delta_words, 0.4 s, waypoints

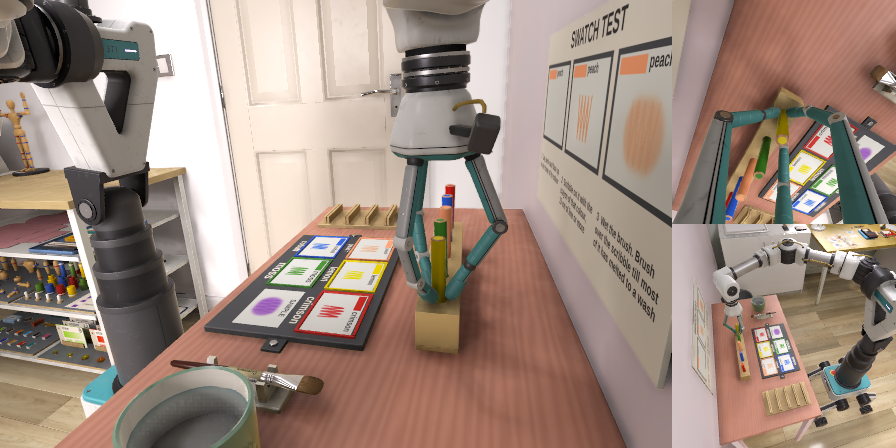R 94 205 387, 2 100 1, -95 1 30, 9, tips 0 -12 199, 9 5 199, -10 5 199. Camera 1024, -2 31 95, 100 7 0

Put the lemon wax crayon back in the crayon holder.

R right 0 tipaway 0 open 3t499516494i481489492m521486490
